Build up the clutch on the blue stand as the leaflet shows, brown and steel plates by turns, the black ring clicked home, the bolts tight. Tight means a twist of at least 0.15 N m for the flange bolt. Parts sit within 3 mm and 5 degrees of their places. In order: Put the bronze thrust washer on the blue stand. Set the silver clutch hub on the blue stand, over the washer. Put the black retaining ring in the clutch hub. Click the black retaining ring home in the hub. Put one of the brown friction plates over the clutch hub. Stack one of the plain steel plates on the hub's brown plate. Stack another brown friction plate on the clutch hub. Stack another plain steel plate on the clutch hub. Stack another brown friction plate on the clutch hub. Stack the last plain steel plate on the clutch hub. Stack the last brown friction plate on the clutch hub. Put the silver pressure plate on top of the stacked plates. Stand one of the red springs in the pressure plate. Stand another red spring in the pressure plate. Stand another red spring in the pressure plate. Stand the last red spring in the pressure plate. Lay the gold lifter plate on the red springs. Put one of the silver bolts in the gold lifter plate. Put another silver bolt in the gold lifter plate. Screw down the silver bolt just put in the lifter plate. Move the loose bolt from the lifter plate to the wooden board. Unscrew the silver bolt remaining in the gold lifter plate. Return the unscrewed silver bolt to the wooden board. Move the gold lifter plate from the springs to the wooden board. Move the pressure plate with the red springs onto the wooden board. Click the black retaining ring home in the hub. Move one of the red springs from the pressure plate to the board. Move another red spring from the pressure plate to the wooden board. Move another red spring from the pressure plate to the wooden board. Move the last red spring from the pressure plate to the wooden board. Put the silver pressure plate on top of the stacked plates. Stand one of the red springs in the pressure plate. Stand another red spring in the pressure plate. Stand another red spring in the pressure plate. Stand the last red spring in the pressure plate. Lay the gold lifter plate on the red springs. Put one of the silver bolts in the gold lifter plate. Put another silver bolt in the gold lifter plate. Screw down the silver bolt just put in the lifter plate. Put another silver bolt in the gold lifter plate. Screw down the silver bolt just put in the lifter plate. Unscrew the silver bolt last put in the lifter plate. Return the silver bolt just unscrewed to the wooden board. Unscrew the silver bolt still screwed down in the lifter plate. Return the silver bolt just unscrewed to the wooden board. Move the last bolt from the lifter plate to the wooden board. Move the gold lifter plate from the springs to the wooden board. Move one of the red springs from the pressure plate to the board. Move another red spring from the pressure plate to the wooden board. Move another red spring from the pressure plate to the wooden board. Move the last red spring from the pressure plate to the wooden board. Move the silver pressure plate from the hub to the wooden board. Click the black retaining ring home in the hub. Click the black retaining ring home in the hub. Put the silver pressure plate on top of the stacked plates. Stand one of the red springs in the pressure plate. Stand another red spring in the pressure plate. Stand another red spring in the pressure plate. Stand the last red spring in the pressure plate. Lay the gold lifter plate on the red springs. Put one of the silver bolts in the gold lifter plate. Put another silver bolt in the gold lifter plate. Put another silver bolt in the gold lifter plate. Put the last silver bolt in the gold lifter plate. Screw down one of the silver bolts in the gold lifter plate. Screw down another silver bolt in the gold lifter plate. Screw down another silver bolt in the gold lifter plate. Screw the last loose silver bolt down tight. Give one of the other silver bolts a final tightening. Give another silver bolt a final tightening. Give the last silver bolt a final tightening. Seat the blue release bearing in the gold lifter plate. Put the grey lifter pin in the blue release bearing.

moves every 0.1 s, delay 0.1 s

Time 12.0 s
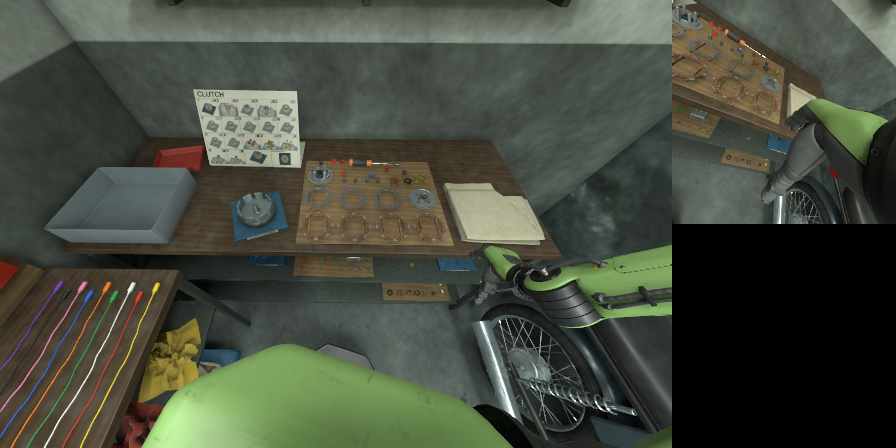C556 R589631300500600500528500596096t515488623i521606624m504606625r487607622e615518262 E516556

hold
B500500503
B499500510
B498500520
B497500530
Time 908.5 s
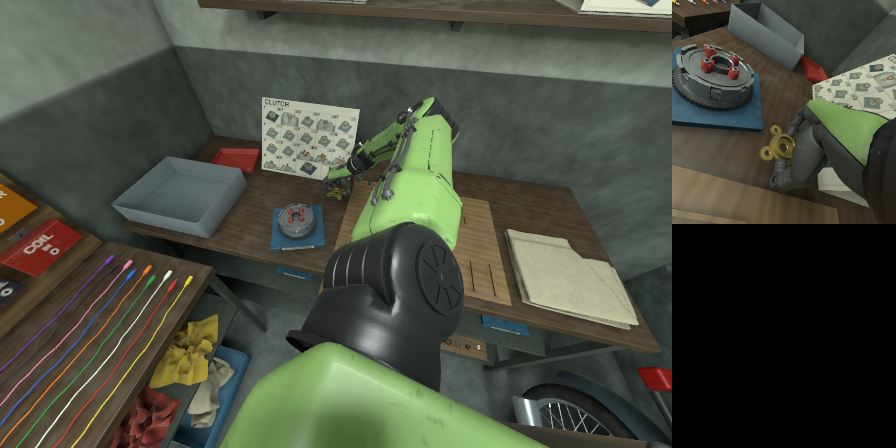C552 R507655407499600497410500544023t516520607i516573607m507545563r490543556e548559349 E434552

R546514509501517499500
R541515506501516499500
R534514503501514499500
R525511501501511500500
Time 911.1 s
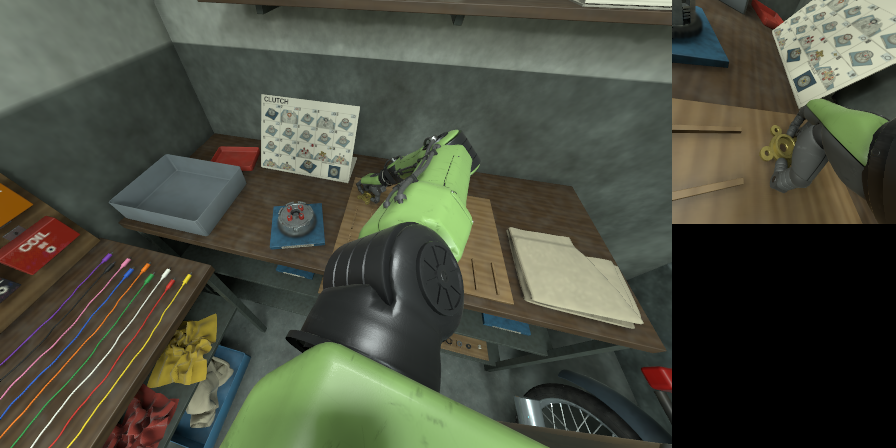C552 R536666412500600500434500575023t516520607i516573607m507545563r490543556e559569342 E434552

R500500500t501503499i501497499
Rt500501500i500499500
Rt500498500i500501500
Rt498497500i499503500
Rt499496501i500505500
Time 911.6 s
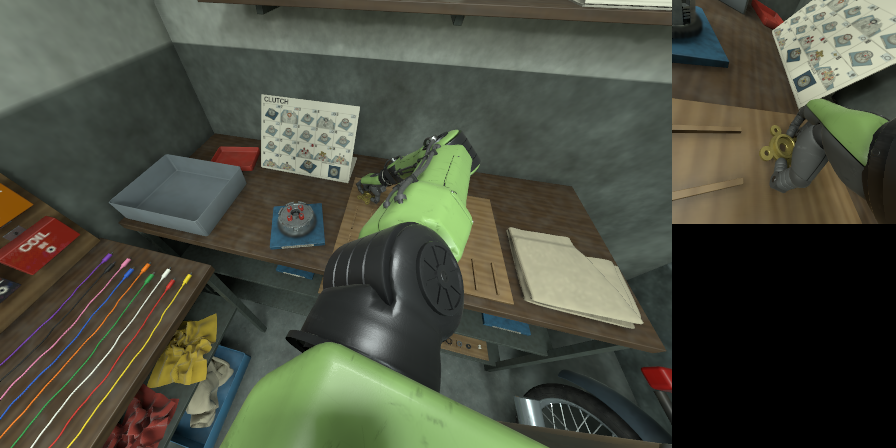C552 R536666412500600500434500575024t516520607i517573608m507545563r490543556e559569342 E434552

Rt500496501i500504500m500499505r500499504
Rm500500506r500498506
Rt500499500m500500506r500497507
Rm500500506r500499505
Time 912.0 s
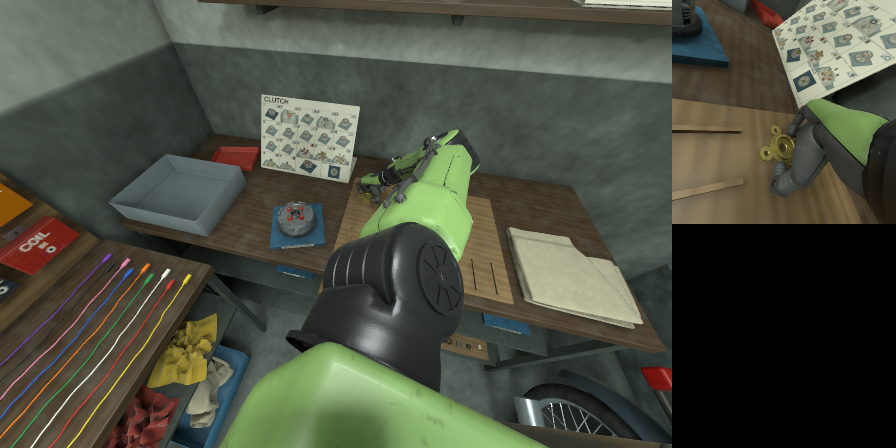C552 R536666412500600500434500575030t516515607i516578608m507544567r490541559e559569342 E434552

Rm500499505r500500504
hold
Rm500500502
hold
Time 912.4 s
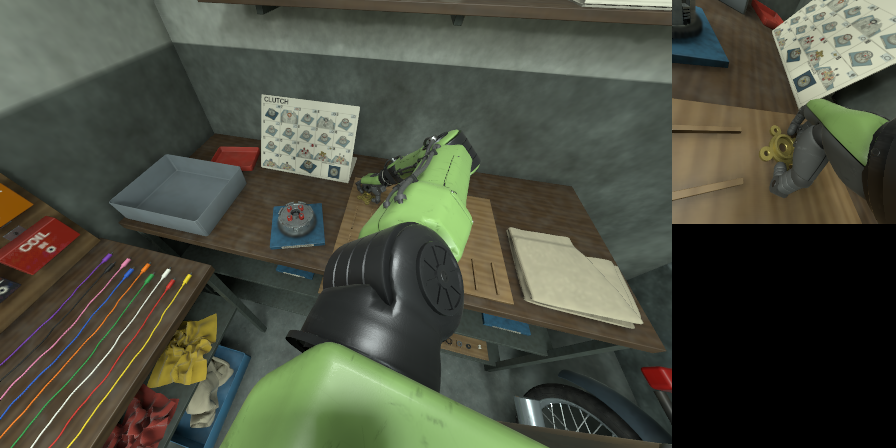C552 R536666412500600500434500575030t515515607i516578608m507543574r490540566e559569342 E434552

R500499500
R500492500e501493499
R500484499e501485499
R500480499e501480499
R500482498e501482499
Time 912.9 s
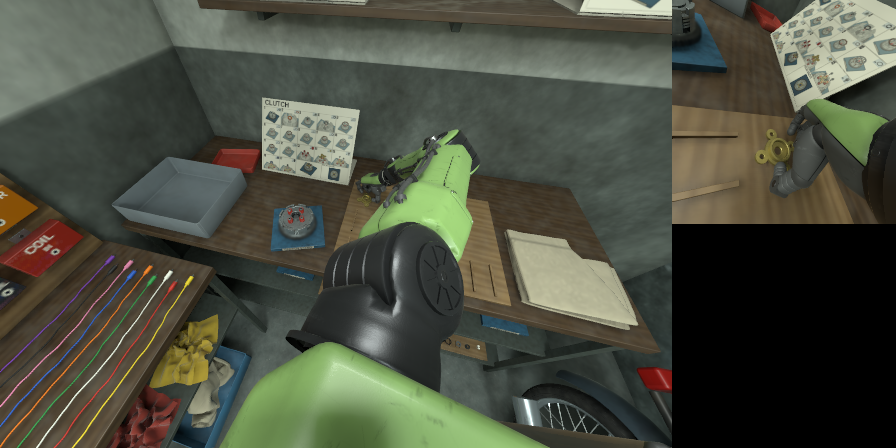C552 R536666412500600500434500575030t516515607i516578608m507544574r490540566e559570342 E434552

R500488499e501489499
hold
hold
hold
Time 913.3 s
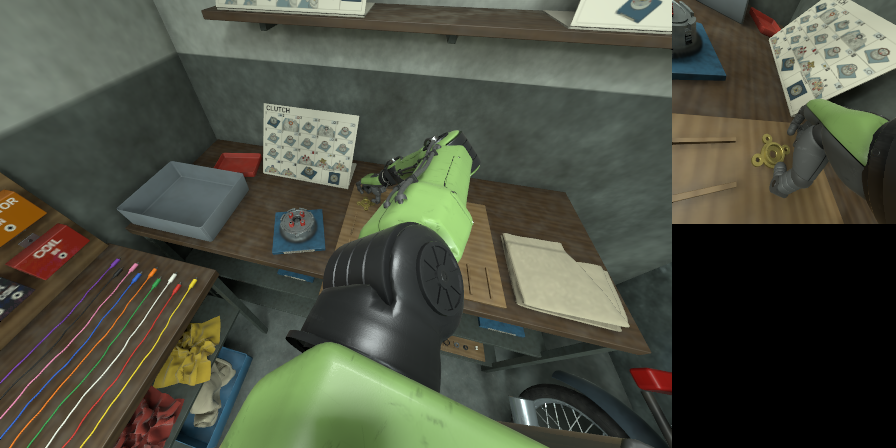C552 R536666412500600500434500575030t515515607i516578608m507544574r490540566e559569342 E434552

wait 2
Rt500500501i499501502
Rt501496508i498507510
Rt502487515i498517516
Rt500478514i500521513
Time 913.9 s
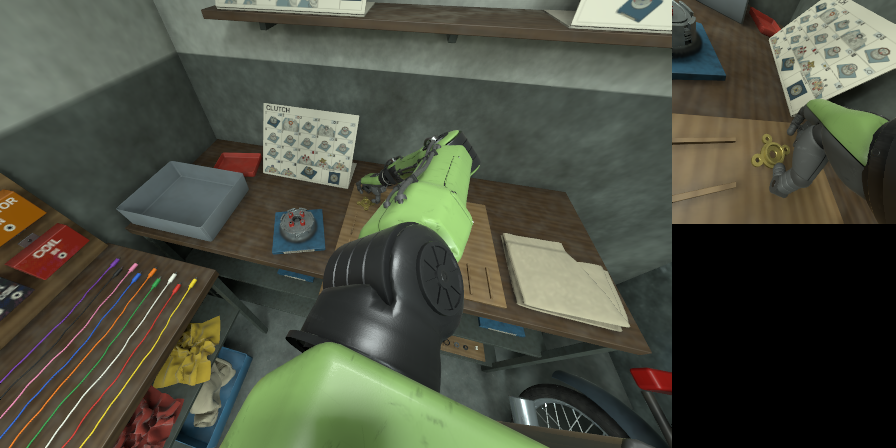C552 R536666412500600500434500575035t516513612i515583615m507544574r490540566e559569342 E434552

Rt499478508i501516507
Rt499486502
Rt499495500i500505500
Rt499498499
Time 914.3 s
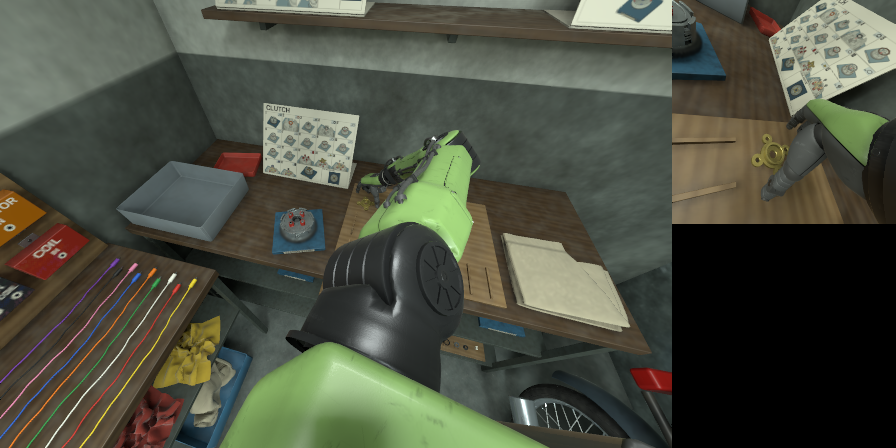C552 R536666412500600500434500575069t516489624i515603624m507544574r490540566e559569342 E434552

hold
R499500500t500502501i500498501
R491496500500497500500t500511501i500491501
R481491500499493500500t500516501i500488501
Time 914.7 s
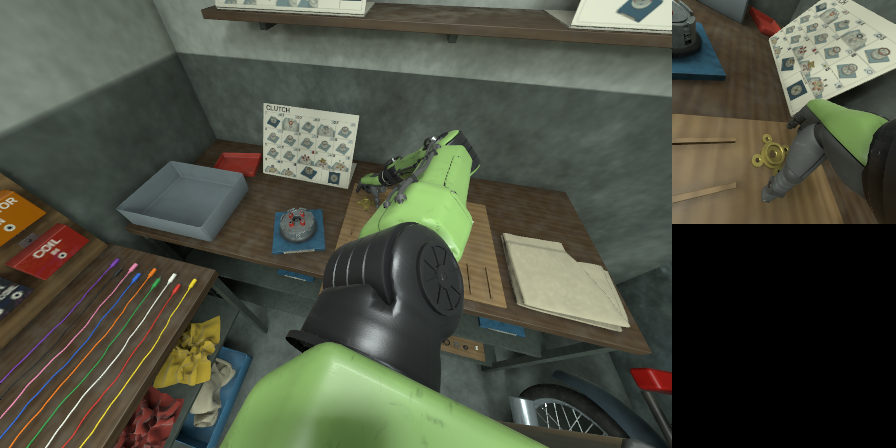C552 R535666412500600500433500575069t515490623i515603624m507544574r490540566e559569342 E434552

R470487499499489500500i500487500
R460484496499485500500t500511500i500488500
R455484492499483500500t500512500i500488500
R453486489499483501500t500508500i500494500
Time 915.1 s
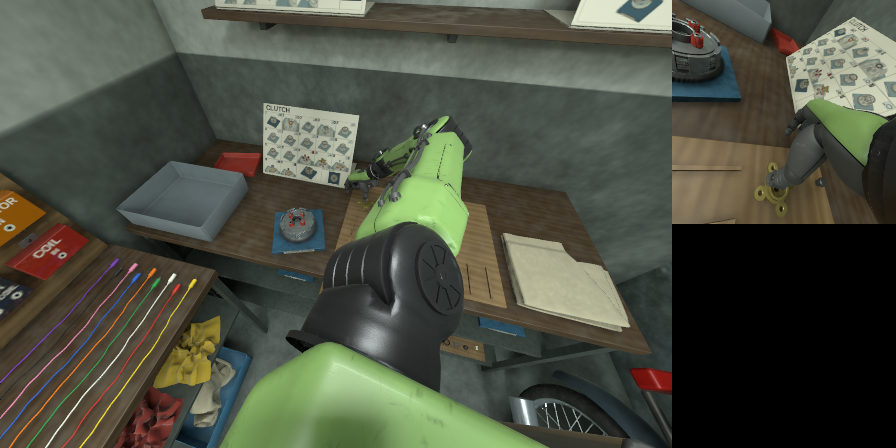C552 R521660411500600498421501561043t515507624i515586625m507544574r490540566e554564346 E434552

R453487485500483501500t500505500i500495500
R454488482500482501500t500500499i500498500
R455488480500483501500t500504500i500494500m500500499r500500499
R455487479500483501500t500499500i500499500m499500500r500500501
